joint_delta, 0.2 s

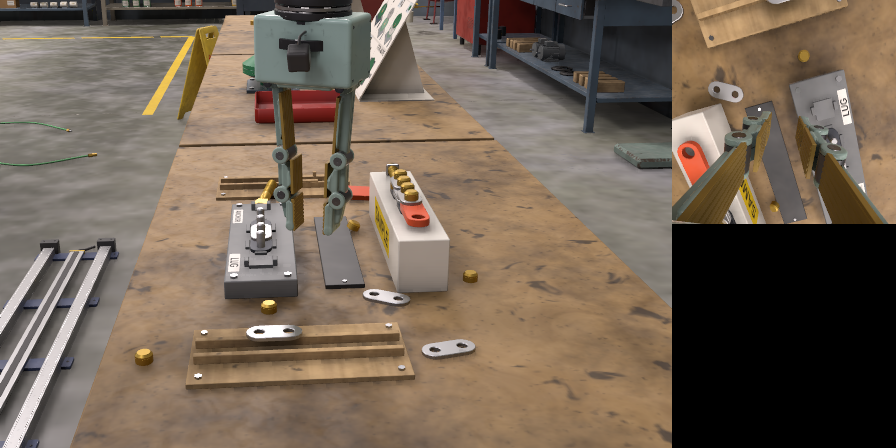R joints 3 43 97 1 41 110, 837 -45 956, -1 1 -100, -92 40 1, 36. Torso joints 150. Camera 785 -1058 1303, 8 94 -34, 100 -8 0

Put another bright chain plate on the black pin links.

R534526442494526626500
